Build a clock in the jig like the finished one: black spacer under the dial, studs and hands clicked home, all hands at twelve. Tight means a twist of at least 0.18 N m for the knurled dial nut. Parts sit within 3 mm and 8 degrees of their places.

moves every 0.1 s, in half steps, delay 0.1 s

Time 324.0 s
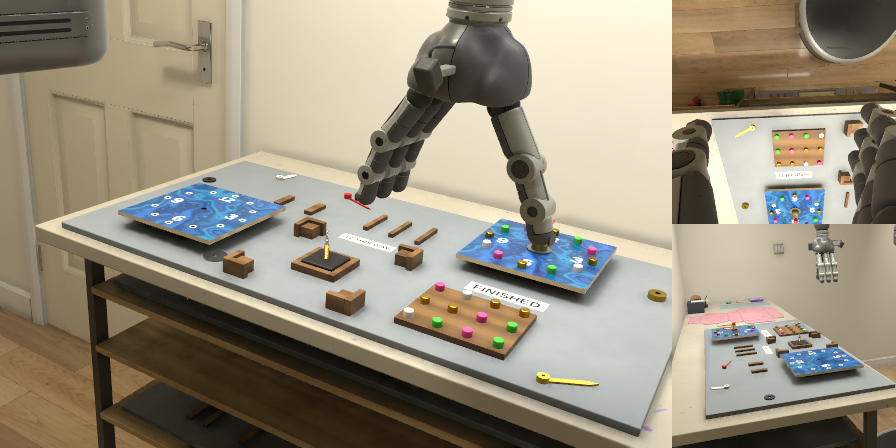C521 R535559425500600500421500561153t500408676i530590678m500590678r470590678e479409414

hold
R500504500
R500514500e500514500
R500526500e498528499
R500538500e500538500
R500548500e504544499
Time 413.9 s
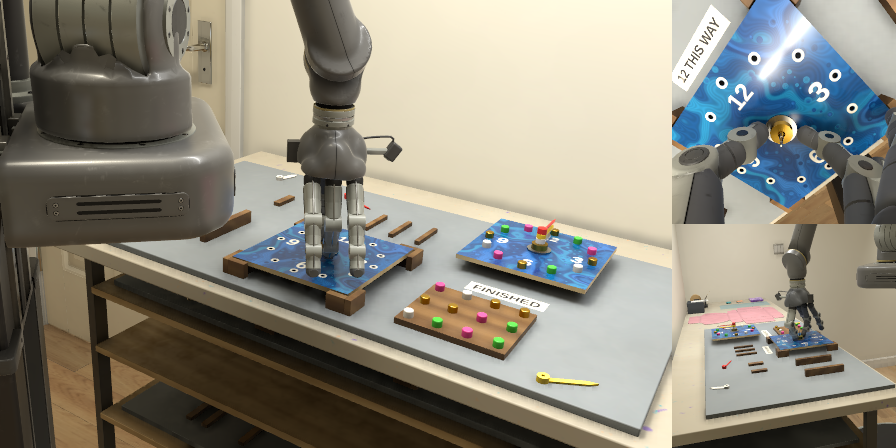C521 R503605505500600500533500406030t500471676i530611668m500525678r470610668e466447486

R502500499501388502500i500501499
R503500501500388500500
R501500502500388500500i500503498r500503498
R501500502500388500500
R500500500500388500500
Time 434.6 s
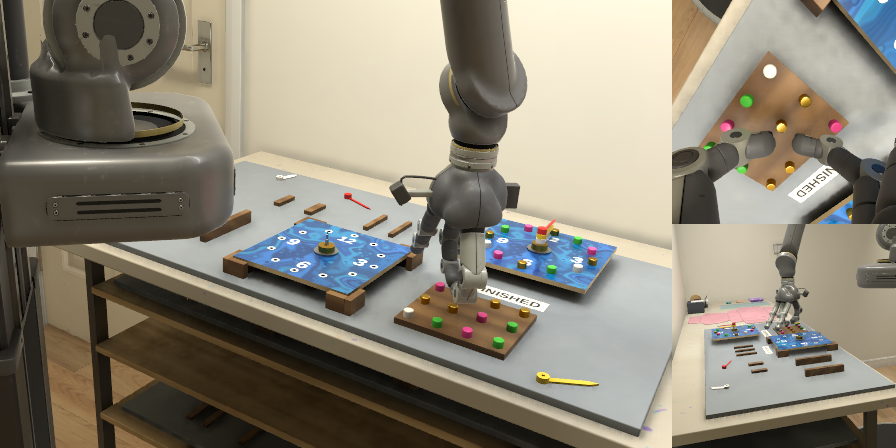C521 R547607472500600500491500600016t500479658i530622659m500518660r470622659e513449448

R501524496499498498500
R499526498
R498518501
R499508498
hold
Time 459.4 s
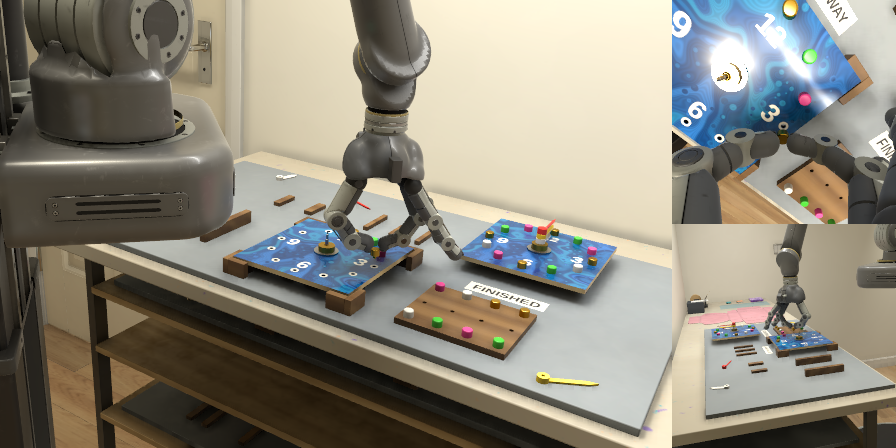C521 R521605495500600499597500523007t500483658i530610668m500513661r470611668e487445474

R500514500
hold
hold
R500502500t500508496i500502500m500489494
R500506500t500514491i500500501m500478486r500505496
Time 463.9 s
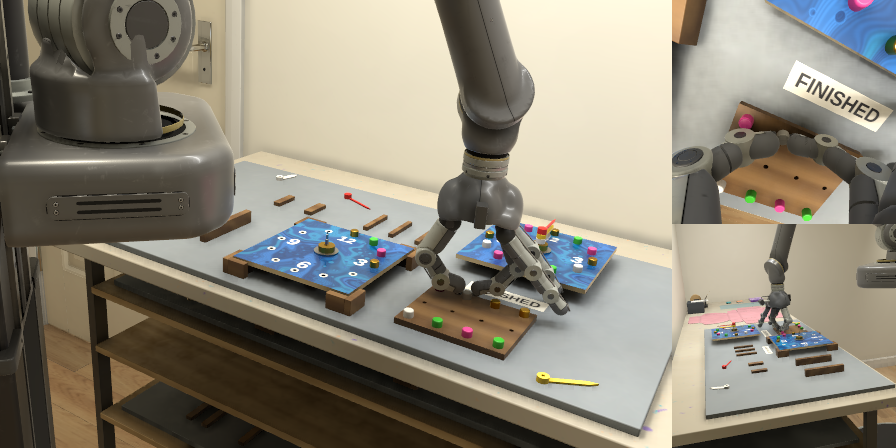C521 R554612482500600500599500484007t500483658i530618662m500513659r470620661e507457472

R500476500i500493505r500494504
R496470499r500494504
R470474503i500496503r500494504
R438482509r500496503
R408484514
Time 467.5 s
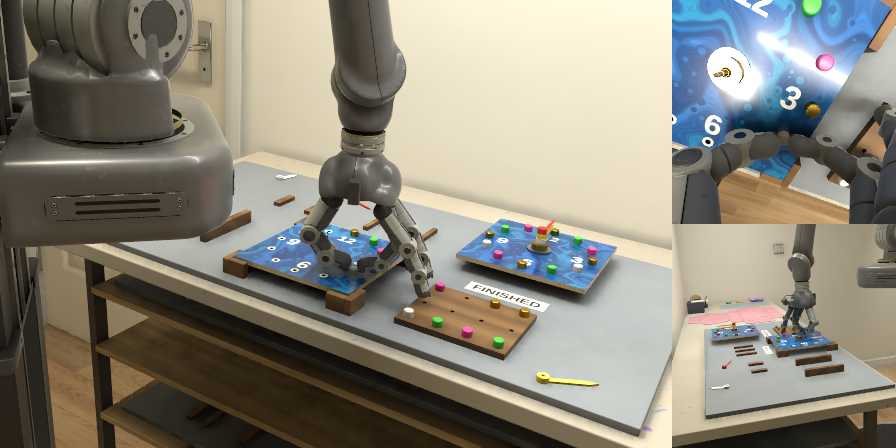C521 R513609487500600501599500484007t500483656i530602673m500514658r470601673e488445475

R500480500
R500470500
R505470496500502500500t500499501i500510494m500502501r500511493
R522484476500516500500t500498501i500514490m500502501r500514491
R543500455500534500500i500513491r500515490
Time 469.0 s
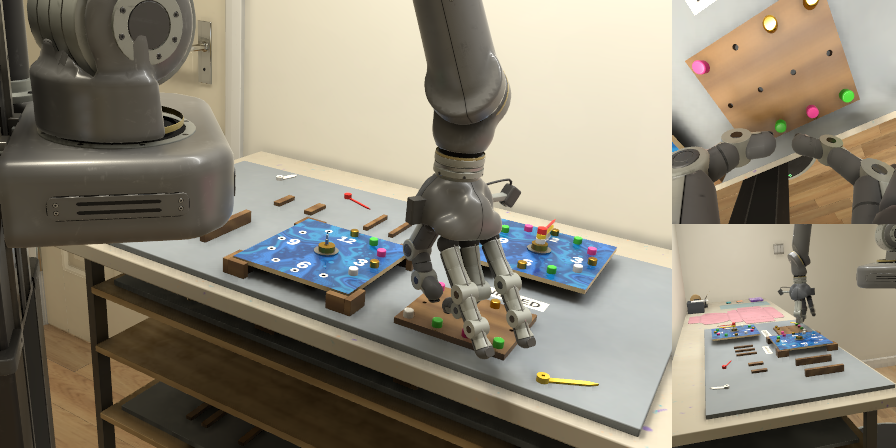C521 R541607459500600501547501412015t500480657i530624657m500518660r470625657e501448467

hold
R499512503
R497526505
R499526504
R501520502
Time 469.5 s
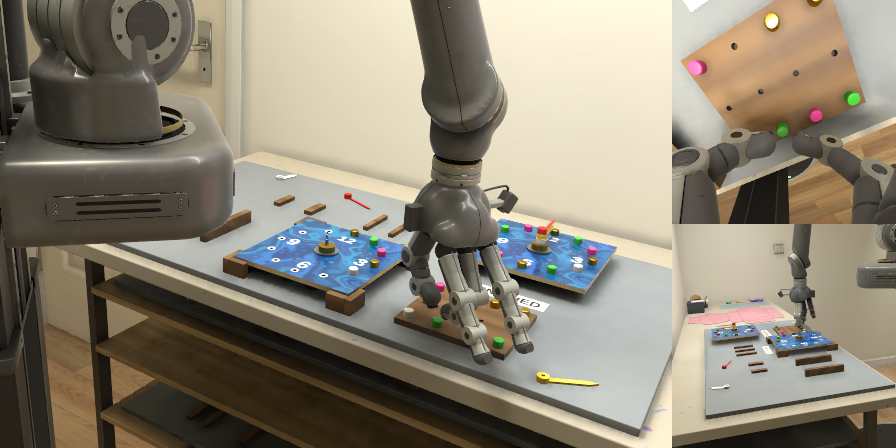C521 R541610460500600500547500412015t500480657i530624657m500518660r470625657e503450467

R498510501
hold
R500500500
Rt500504500m500496500
Rt500505500m500495500
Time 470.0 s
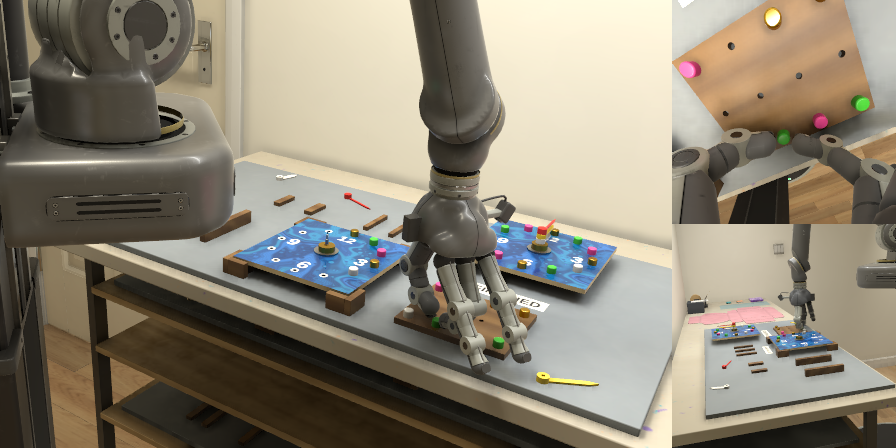C521 R541613460500600500547500412015t500480657i530624657m500518660r470625657e505452467

hold
Rt500504500m500495500
Rt500499500m500499500
Rt500500499i500497502m500497498r500498501
Ri500494505r500496504
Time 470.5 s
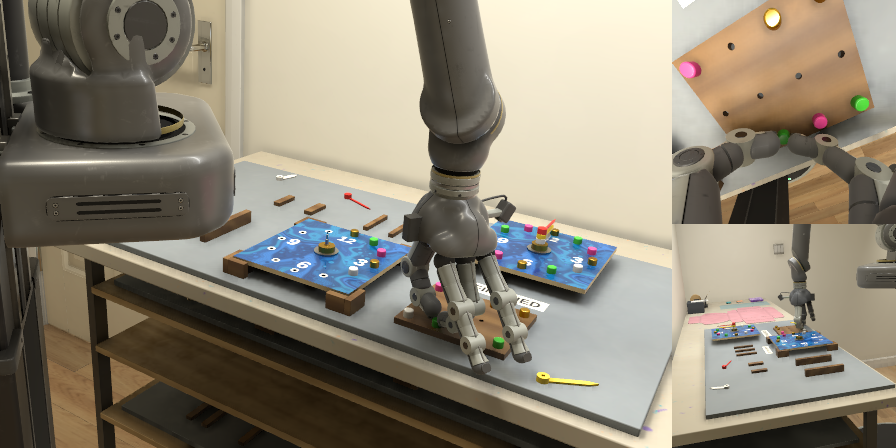C521 R541613460500600500547500412007t500484658i530624657m500514660r470625657e505452467

R500494500t500502499i500494505m500497499r500495504
R500486500i500495504r500492506
R500476500i500494504
R496470501i500494504r500493505
R479476513r500495504
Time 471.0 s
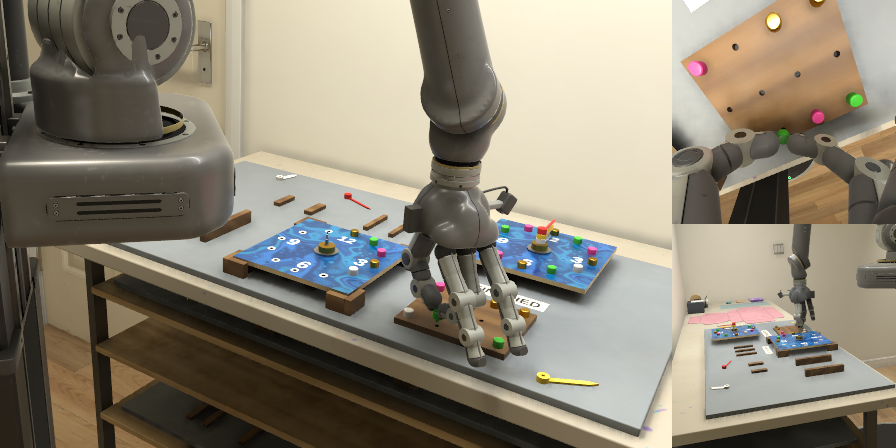C521 R540608460500600501547500412007t500483658i530615664m500513660r470615665e501448467

R458486528
R435488541i500498502
R421486550
R416484554499500503500
R416484554
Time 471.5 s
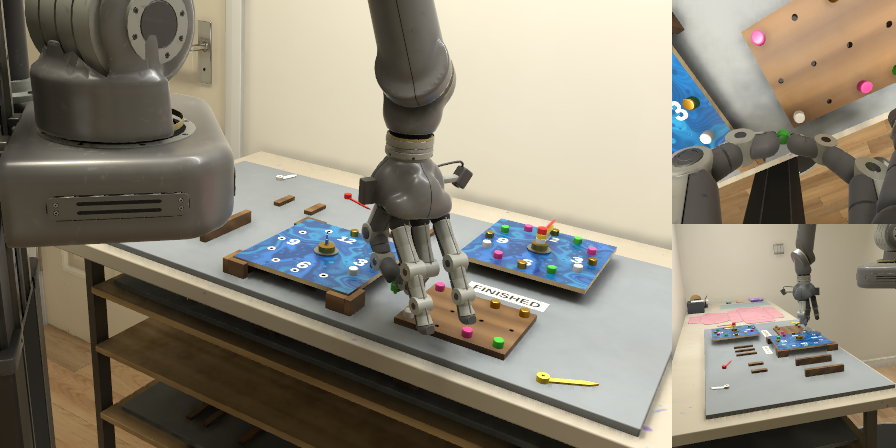C521 R525604470501600500547500412007t500483658i530612667m500513660r470611668e490444470

R418484553
R421486550
R435488541
R453492531
R476500516
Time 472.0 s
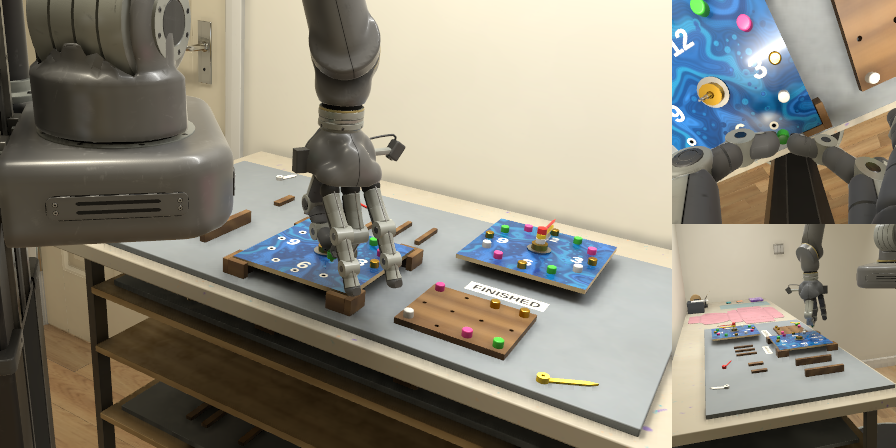C521 R504600483500600500547500412007t500483658i530611667m500513660r470611668e470439475

R493506504
R502506499
hold
hold
hold
R502516499
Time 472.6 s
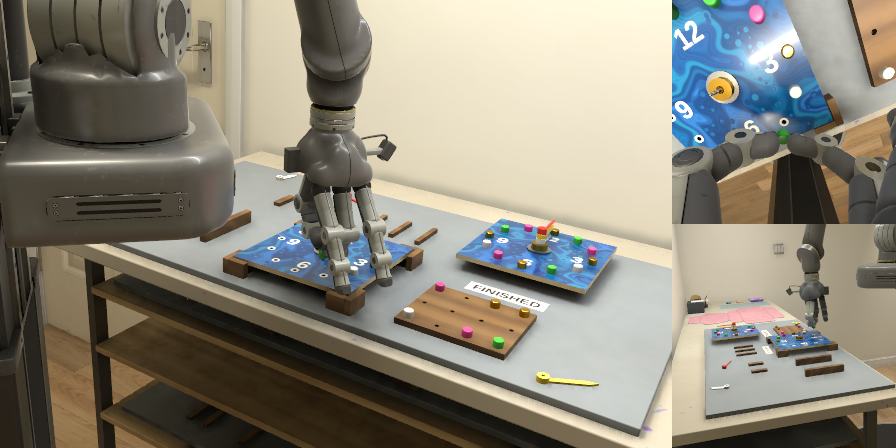C521 R502601485499600500547500412007t500483658i530611667m500513660r470611668e469440476

R502532499
R502534499
R502524499
R500512500
hold
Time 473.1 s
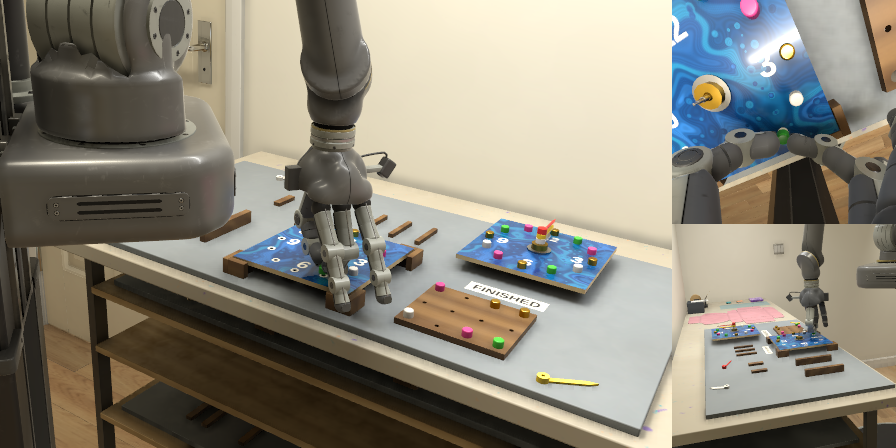C521 R503608484499600500547500412007t500483658i530611667m500513660r470611668e476444479

hold
R500502500t500503498m500494497
R500506500t500510495m500484491
R502516499t500517490i500496502m500474482r500498501
R502524499t500521487i500492505m500468477r500495503
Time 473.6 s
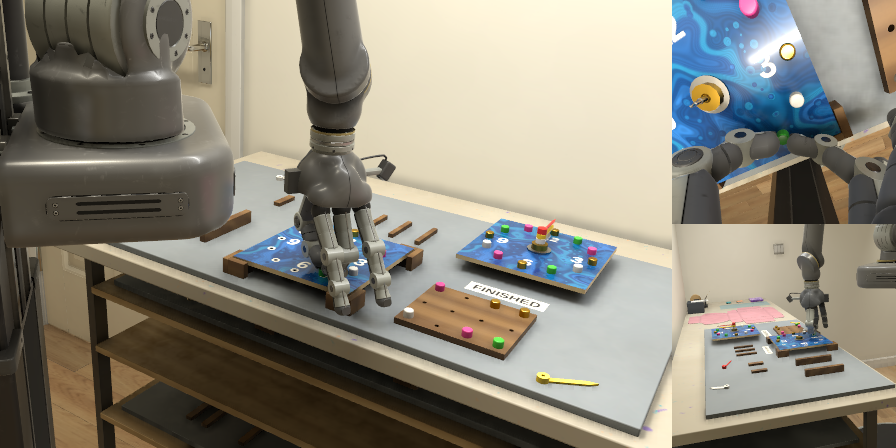C521 R503609484499600500547500412007t500483657i530611667m500513659r470611668e479444479

R500524500t500521486i500492505r500493504
Rt500521487i500492505r500492505
Ri500492504r500492504
Ri500493504r500493503
hold
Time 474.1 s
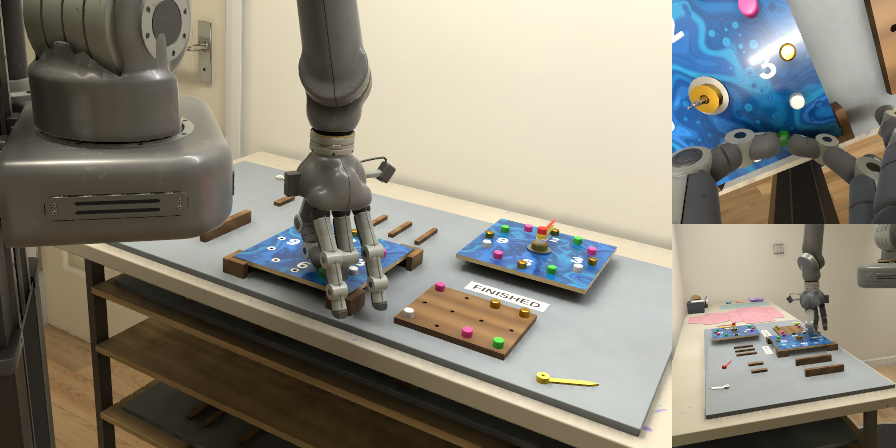C521 R503609485500600501547501412007t500483656i530600674m500514658r470601674e480445478

Ri500496502r500495502
R500518500t500515492i500498500m500476486r500498501
R500510500t500504498i500501499m500492497r500501500
R500498500t500499500m500500501
R500490500t500497500m500502500r500502499
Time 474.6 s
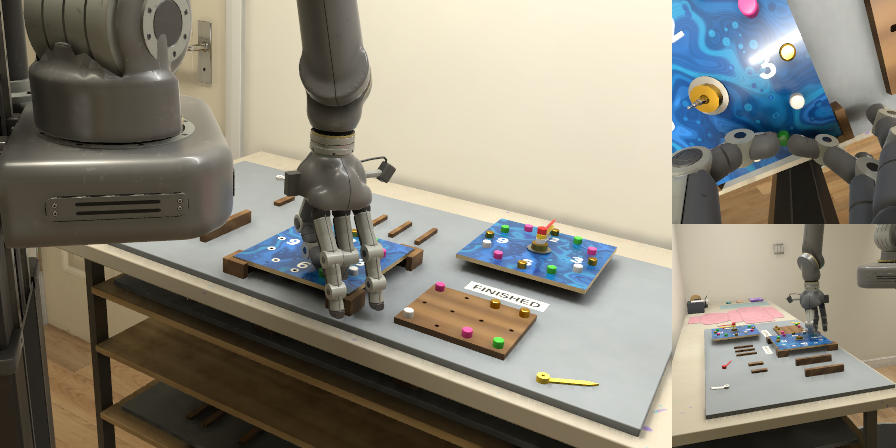C521 R503609484499600500547501412007t500483657i530595676m500514658r470597675e479445479

R500480500
R499470498t500498500i500504498m500503500r500504498
R506470498t500499501i500514492r500514492
R530482497t500499501i500517490m500502501r500519488
R558498490499502498500i500516490m500502501r500518488
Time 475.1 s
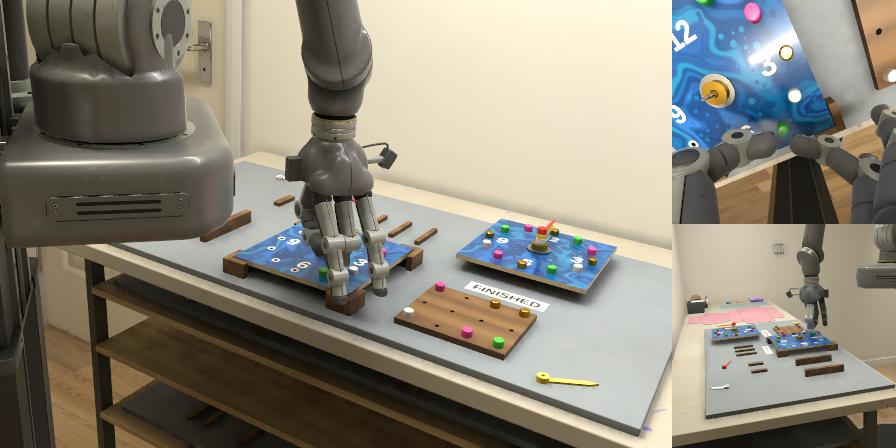C521 R504603484499600500547500412012t500481657i530605671m500516659r470606671e472441477

R584506486500504500500i500513491r500513490
R598508484500506500500i500511492r500509493
R606506484500508500500i500508494e550530514
R606506484502508499500e550532512
R603506482501508497500r500501499e552532507
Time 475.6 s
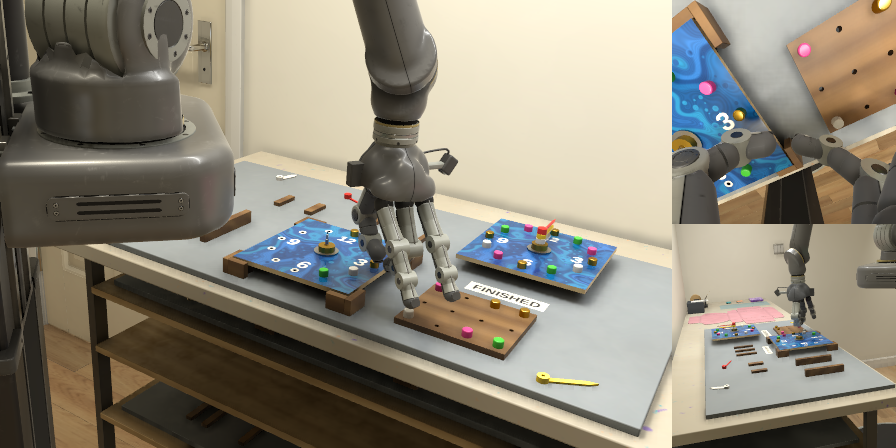C521 R526604481499600500543500410015t500480657i530623659m500518660r470624658e483446479

R605506482499508498500i500501499e554534504
R603506482499508498500e554536504
R598506484499506498500
R578504488501504497500
R556504491i500502498
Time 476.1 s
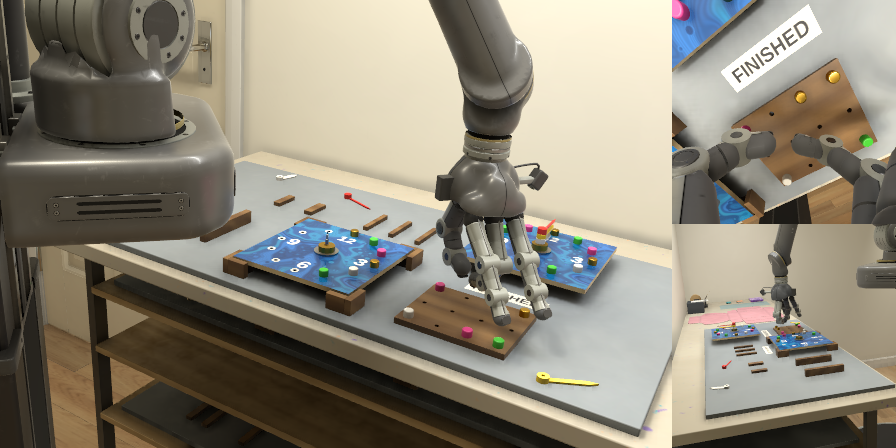C521 R555606476500600500537500407015t500480658i530623658m500518660r470625657e498456481

R528506495
R508508500
R500506500
R500502500500502500500
hold
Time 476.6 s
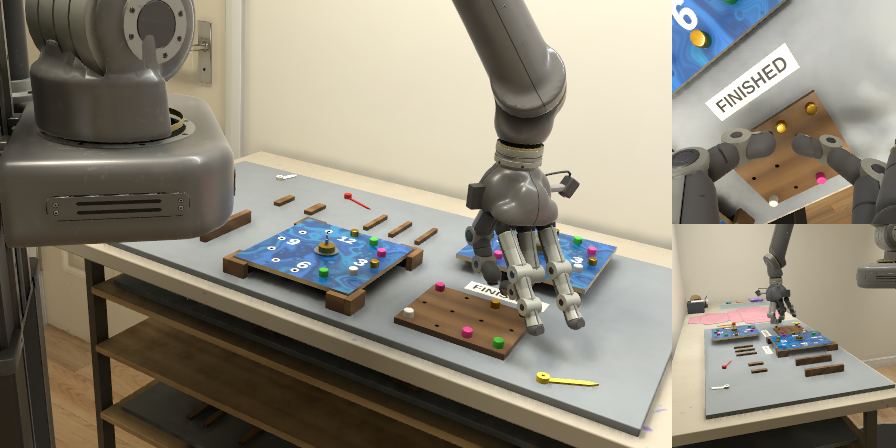C521 R563607475501600501536500407015t500480658i530623659m500518660r470625657e503460480

hold
R499512503500498500500
R499524504
R499528503498500501500
R498520501t500504500i500502498m500496500
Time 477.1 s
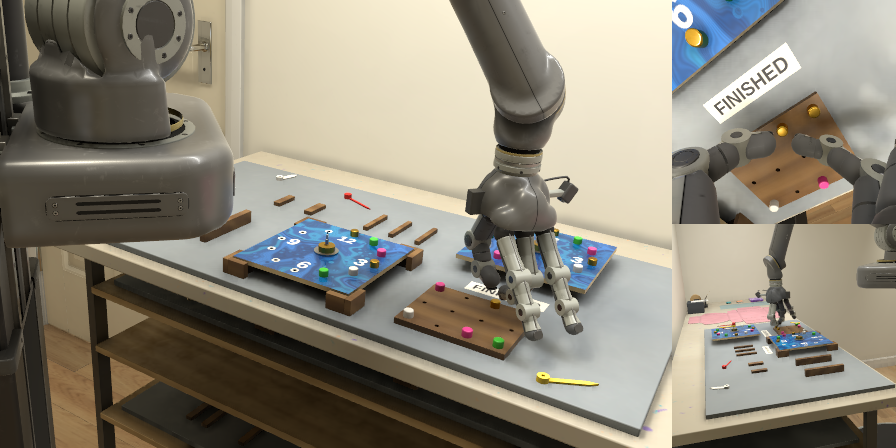C521 R563610476500600500536500407015t500480658i530623659m500518660r470625657e504462481

R498510501t500505500
Rm500495500
Rt500504500m500495500
Rt500500501m500496500
Rt500500499i500502498m500498499r500498502
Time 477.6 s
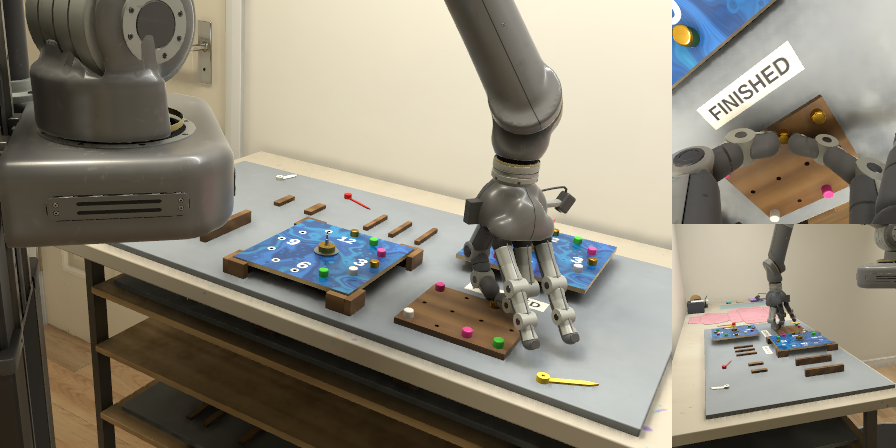C521 R563613476500600500536500407007t500484658i530622660m500514660r470625657e505464482

Ri500499501m500498498r500494506
R500496500t500503498i500497502m500497498r500493506
R500486500i500497502r500493506
R500476500i500497502
R494472500i500494504r500496503
